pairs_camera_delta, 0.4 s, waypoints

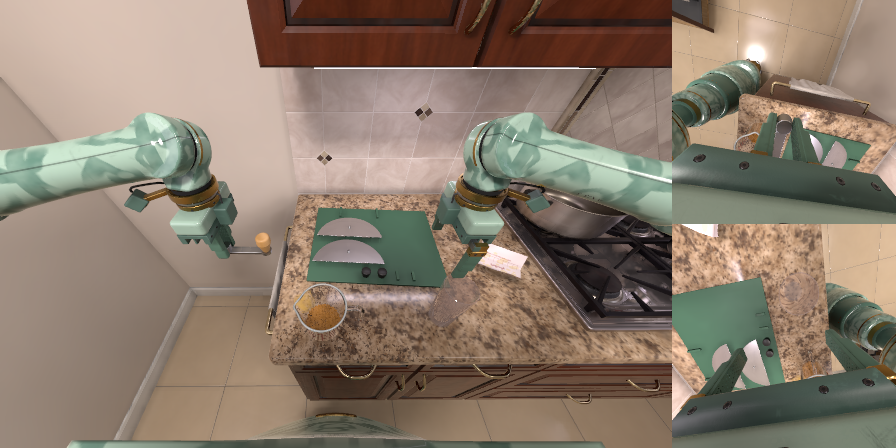R 223 45 448, 0 71 71, 0 71 -71, 110. L -221 46 448, -1 71 71, 1 -71 71, 21. Base. Head 0 45. Camera 593, 0 -71 -71

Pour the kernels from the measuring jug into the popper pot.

R: position x=+2 y=+0 z=+0 rotation rx=+0.0 ry=-0.1 rz=+0.1 | L: position x=+2 y=+0 z=-1 rotation rx=+0.0 ry=+0.0 rz=+0.0 grip=-21 | base forward=+1 left=+35 turn_left=-0.1
